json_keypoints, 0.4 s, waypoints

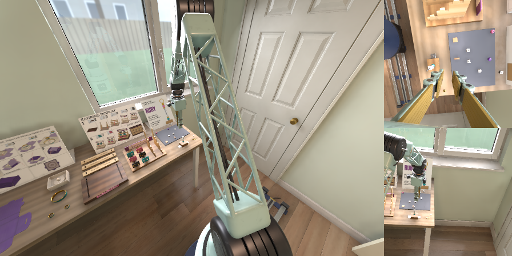R 792 -305 170, -1 1 -100, 97 -24 -1, 26. Base. Camera 48 156 790, 62 -50 -60, -62 -78 0
{"arm": {"points": [793.4, -305.3, 290.1, 769.9, -299.0, 170.4, 814.9, -310.2, 169.9]}, "base": [0.0, 0.0, 0.000]}

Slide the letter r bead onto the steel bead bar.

{"arm": {"points": [889.1, -325.5, 269.7, 872.2, -308.9, 149.8, 905.1, -341.6, 149.6]}, "base": [0.0, 0.2, 0.000]}
